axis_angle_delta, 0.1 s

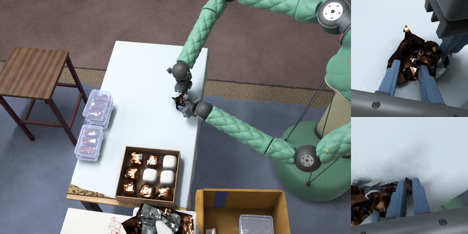R 636 -600 772, -16 -8 -98, -88 -44 18, 12. L 699 -535 767, 5 -77 -64, -100 -6 0, 32. Camera 1296 302 2294, -29 -45 -85, -80 60 -4

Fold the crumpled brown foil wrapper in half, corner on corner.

right position: -0.1 0.0 0.0; rotation: 0.90 0.40 0.17 0.1; gripper: 0.9
left position: 0.0 0.0 -0.2; rotation: 1.00 -0.03 0.02 0.2
